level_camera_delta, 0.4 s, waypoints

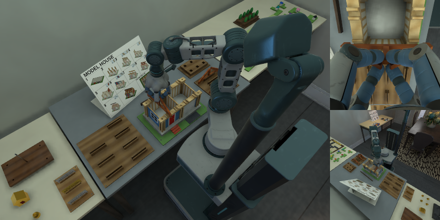R -35 781 616, 0 100 0, -8 0 -100, 11, tips 0 -15 157, 16 0 156, 0 15 157, -15 0 157. Base. Camera 1819, 0 82 57, 100 0 0

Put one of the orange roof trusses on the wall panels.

R499503498500500501489t500511494i485500492m500484491r518500490 B500500500
